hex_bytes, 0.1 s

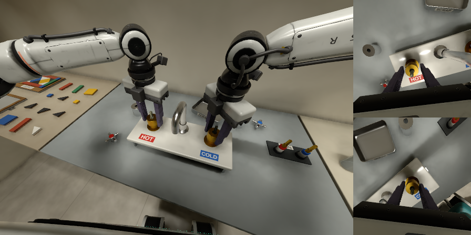R 126 334 236, 0 100 0, 41 0 -91, 49. L -92 334 304, 0 100 0, 90 1 -44, 57. Base. Camera 442, 0 73 69, 100 0 0

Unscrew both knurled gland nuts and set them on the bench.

8008008008058025D0CA48008008008047FB5EDCA7800800800
